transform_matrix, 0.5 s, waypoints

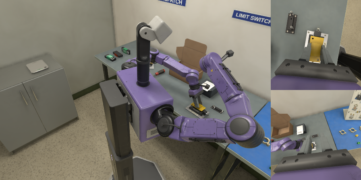R 463 -117 388, 75 17 -64, 23 -97 0, 31. L 483 14 63, 13 -43 -90, -96 -29 0, 33. Base. Camera -270 -679 942, 30 72 -62, 92 -39 -2
right matrix: 0.623 0.229 0.748 0.463 0.149 -0.973 0.174 -0.117 0.768 0.003 -0.641 0.388; gripper: 0.031
left matrix: 0.263 -0.956 0.128 0.483 -0.856 -0.292 -0.427 0.014 0.445 0.003 -0.895 0.063; gripper: 0.033
base: 0.000 0.000 0.000

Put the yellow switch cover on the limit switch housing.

right matrix: 0.623 0.229 0.748 0.462 0.149 -0.973 0.174 -0.116 0.768 0.003 -0.640 0.388
left matrix: 0.262 -0.956 0.133 0.483 -0.855 -0.294 -0.428 0.012 0.448 -0.002 -0.894 0.049; gripper: 0.023
